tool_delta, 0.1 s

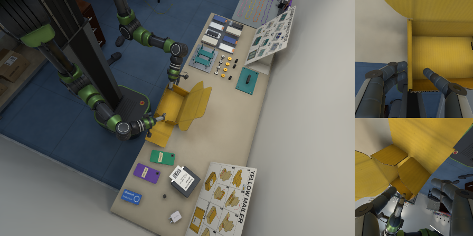R -48 926 368, 37 68 63, -90 42 9, 72, tips 0 -45 146, 12 44 147, -12 44 147. L 50 930 573, 6 99 -9, -40 -6 -91, 32, tips 0 28 145, 12 -22 146, -12 -21 146. Base. Camera 1887, 7 93 36, 100 -8 0

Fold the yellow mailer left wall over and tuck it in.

R520505507498495521501t500500500i500500500m500500500 L508551499483497493528t500511500i500484500m500484500
